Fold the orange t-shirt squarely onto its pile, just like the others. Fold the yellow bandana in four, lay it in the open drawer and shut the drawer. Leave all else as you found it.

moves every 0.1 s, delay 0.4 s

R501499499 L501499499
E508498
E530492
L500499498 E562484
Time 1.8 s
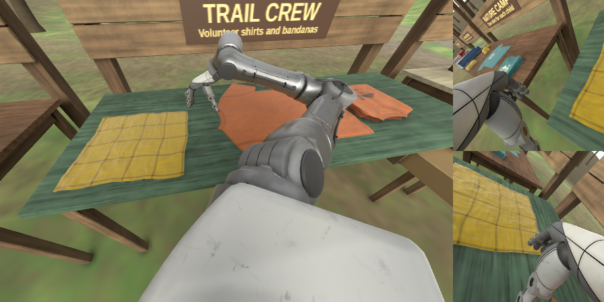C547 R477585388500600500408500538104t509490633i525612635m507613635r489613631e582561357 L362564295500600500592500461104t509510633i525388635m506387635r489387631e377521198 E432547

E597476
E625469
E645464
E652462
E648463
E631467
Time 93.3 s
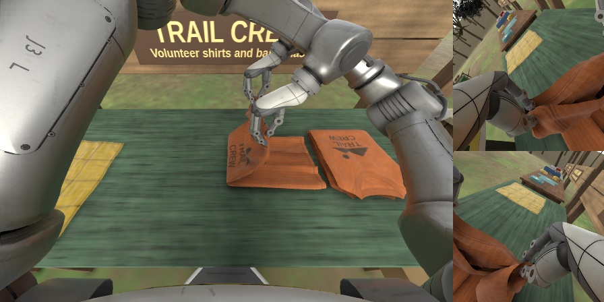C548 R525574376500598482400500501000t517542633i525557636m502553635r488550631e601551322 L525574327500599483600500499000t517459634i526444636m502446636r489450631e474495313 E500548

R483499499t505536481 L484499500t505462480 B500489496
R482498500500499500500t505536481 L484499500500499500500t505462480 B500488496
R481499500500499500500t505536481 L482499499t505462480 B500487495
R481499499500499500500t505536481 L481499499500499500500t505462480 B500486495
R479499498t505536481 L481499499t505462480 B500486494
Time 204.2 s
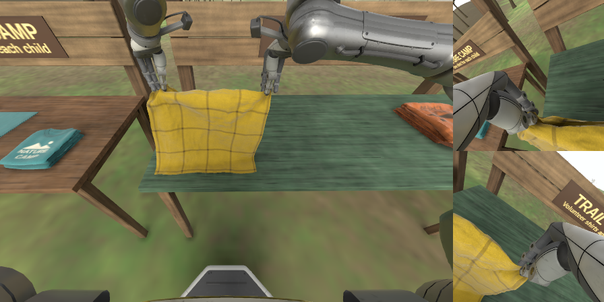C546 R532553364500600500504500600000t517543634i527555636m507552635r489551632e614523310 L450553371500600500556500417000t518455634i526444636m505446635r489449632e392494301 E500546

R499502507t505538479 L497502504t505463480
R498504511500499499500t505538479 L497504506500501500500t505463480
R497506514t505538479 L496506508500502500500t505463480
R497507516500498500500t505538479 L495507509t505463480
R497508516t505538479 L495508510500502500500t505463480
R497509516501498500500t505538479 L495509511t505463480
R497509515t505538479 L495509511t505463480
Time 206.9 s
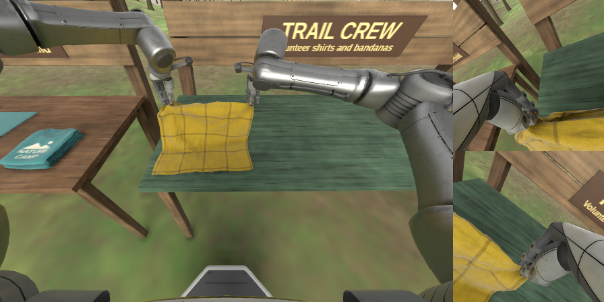C546 R526582396500600500500500600000t517543634i527555636m507552635r489551632e602543321 L443582398500600500552500415000t518455634i526444636m505446635r489449632e396512315 E500546

R501513483502500499500t505538479 L499512483502500502500t505463480
R501511483502500500500t505538479 L499511483502500502500t505463480
R502510482502500500500t505538479e508506496 L499510482t505463480
R502510481502500500500t505538479e508504496 L499509481502500502500t505463480
R501509480t505538479e506506496 L499509480t505463480
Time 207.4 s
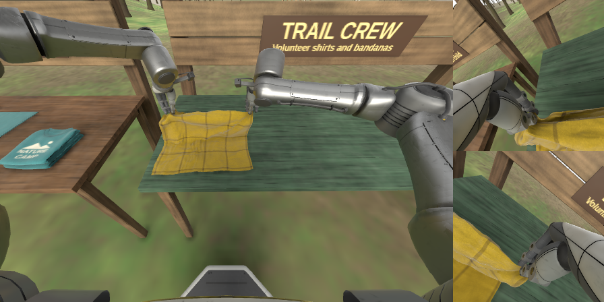C546 R526590391500600503500497600000t517543634i527555636m507552635r489551632e605548320 L443589393498600504552504415000t518455634i526444636m505446635r489449632e394512314 E500546

R501510481501500499500t505538479e506509496 L499510481502500502500t505463480e499501500
R502510482502500499500t505538479e505508497 L499510482t505463480
R502512482502500500500t505538479 L500511482502500502500t505463480
R501511482502500500500t505538479 L499511482502500502500t505463480
R501511483t505538479 L499511482502500502500t505463480
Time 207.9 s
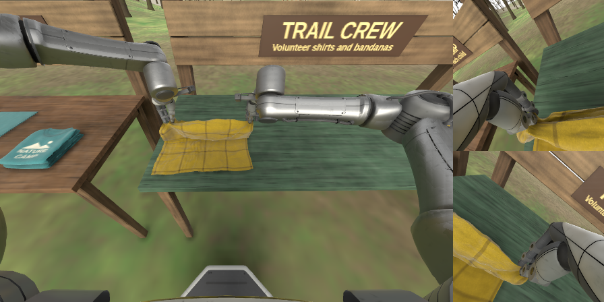C546 R526595382499600507500493600000t517543634i527555636m507552635r489551632e610551317 L443595384496600507552508415000t518455634i526444636m505446635r489449632e392512313 E500546

R502513483502500499500t505538479 L499512482502500502500t505463480
R502513483t505538479 L499512483502500502500t505463480
R502513483502500500500t505538479 L499513483t505463480
R501513484502500500500t505538479 L499514484502500502500t505463480
R501514484502500500500t505538479 L499514484502500502500t505463480
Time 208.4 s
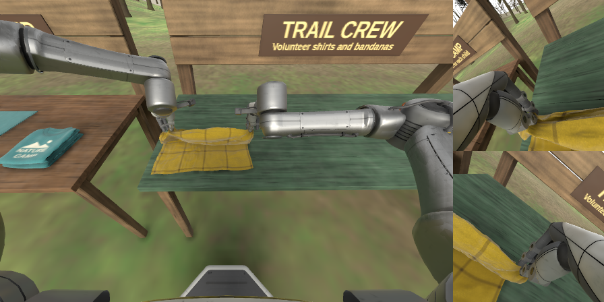C546 R526599374499600510500490600000t517543634i527555636m507552635r489551632e612554316 L443599376494599511552512415000t518456634i526444636m505446635r489449632e391512312 E500546

R501514485502500499500t505538479 L500514484502500502500t505463480e505505508
R502514485502500499500t505538479 L499514484502500502500t505463480
R502515485503500499500t505538479 L499515485503500502500t505463480
R501517485503500500500t505538479 L499517485503500502500t505463480
R501516487t505538479 L499516487503500502500t505463480
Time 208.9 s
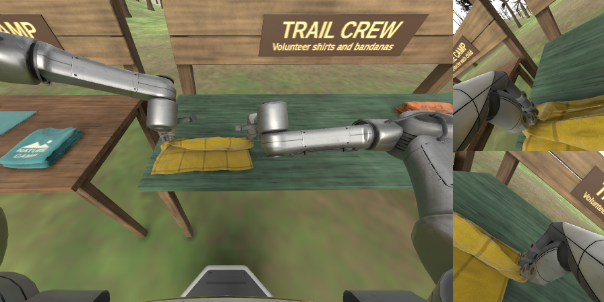C546 R526607366499599514499486599000t517543634i527555636m507552635r489551632e614561314 L443607368492599515551517416000t518456634i526444636m505446635r489449632e391515314 E500546

R501517488502500500500t505539479 L499516488502500502500t505463480
R501516490t505539479 L499516489502500502500t505463480
R501515491502500499500t505538479 L499515491502500502500t505463480
R501512493t505538479e500508498 L499512493t505463480
R501509495t505538479e500504499 L499508495501499502500t505463480
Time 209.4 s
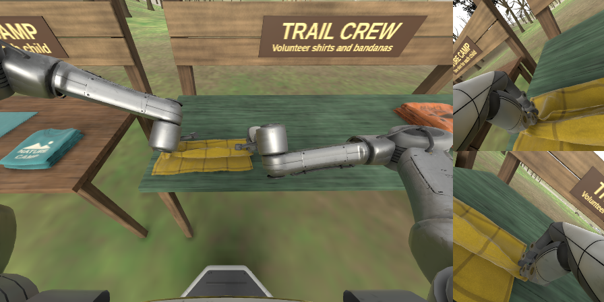C546 R526616359499598518500482598000t517543634i527555636m507552635r489551632e614570311 L443616362489597520551522417000t518456634i526444636m505446635r489449632e394521318 E500546

R501505497501500500500t505539479 L499505496t505463480
Rt505539479 Lt505463480
Rt505538479 Lt505463480
Rt505538479 Lt505463480
Rt505539479 Lt505463480
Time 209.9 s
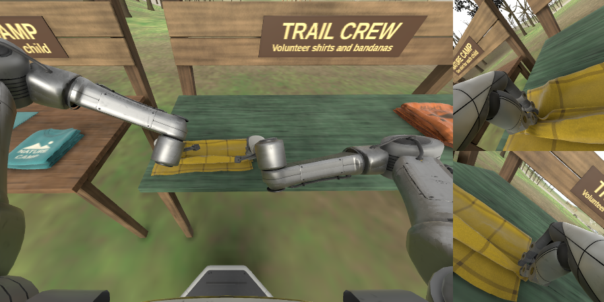C546 R526622356500598520499480598000t517543634i527555636m507552635r489551632e614574310 L443622359487597522550526417000t518456634i526444636m505446635r489449632e397525321 E500546

R501498500t505539479 L498498500500500500500t505463480
R500495502499500499500t505539479 L497496501t505463480
R499492504499499499500t505538479 L496492502499500499500t505463480
R498489506498499500500t505538479 L495488504498500499500t505463480
R498486508498499500500t505539479 L495486506497500499500t505463480
R497484510498499499500t505539479 L494484507497500499500t505463480
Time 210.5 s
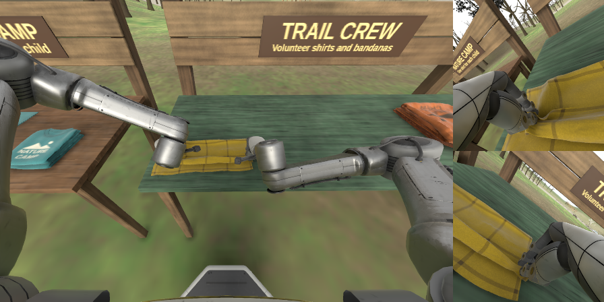C546 R525622357500598520499480598000t517543634i527555636m507552635r489551632e614574310 L443622359487597522550525417000t518456634i526444636m505446635r489449632e396525320 E500546

R498483512498499499500t505538479 L494484508497500498500t505463480
R498484512497498500500t505538479 L494484510497500498500t505463480
R499484513497499500500t505538479e498482505 L496484511t505463480
R500484513498499499500t505538479 L497484511498500499500t505463480
R500484514498500499500t505538479 L497484511497500499500t505463480
